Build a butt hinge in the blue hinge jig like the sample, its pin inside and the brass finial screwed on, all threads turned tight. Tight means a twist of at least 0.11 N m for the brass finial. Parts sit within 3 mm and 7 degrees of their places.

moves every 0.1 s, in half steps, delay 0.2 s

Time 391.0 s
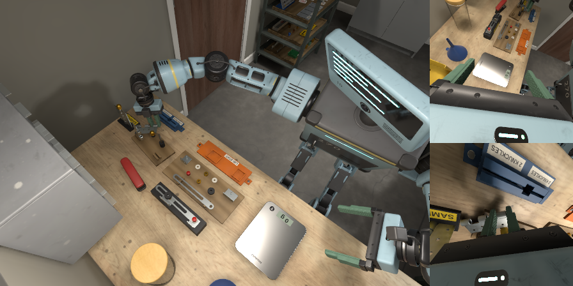C557 R438726418513598482599486495019e506668447 L578657288432564537548500588110e663683270

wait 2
R502500504
R503498507
R506498509
R509494511
R511486512499498502500
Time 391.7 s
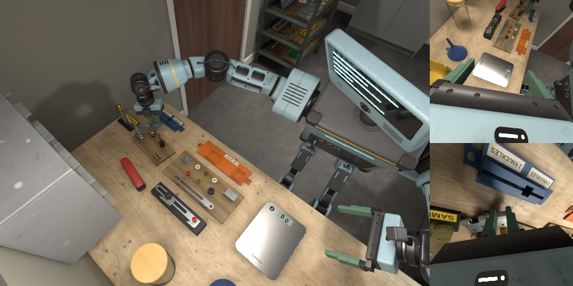C557 R439726419513598482599486495019e506669448 L578657288432564537548500588110e663683270

R514476512
R519464511
R526456508e514526536
R547454503502496501500
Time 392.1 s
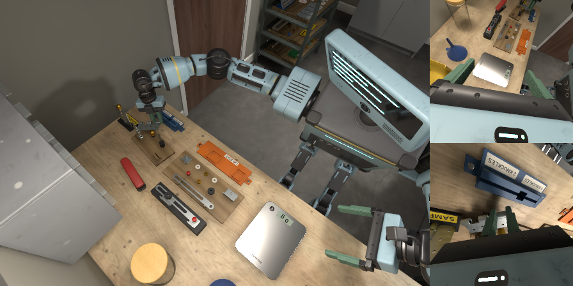C557 R441724421513598482599486495019e508670454 L578657288432564537548500588110e663683270

R563460500503492502500
R567472495504490505500e517584531
R560490490504490505500
R558498489507488505500e517536521
